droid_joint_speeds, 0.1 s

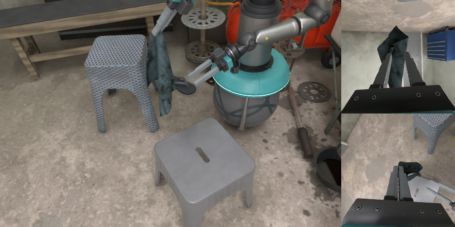R joints 97 10 -103 84 68 -100 -8, 500 -64 758, 37 -46 -80, -90 4 -44, 2. L joints -13 8 -28 102 -23 -18 26, 412 0 552, 88 -34 -34, 35 93 -1, 33. Torso joints 21. Camera 962 473 1158, -45 -51 -73, -69 72 -8

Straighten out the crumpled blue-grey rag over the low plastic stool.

[0.00, 0.02, 0.04, -0.03, 0.05, -0.02, 0.04, 1.00, 0.02, -0.03, -0.01, -0.01, -0.01, -0.02, -0.01, 0.59, 0.000]
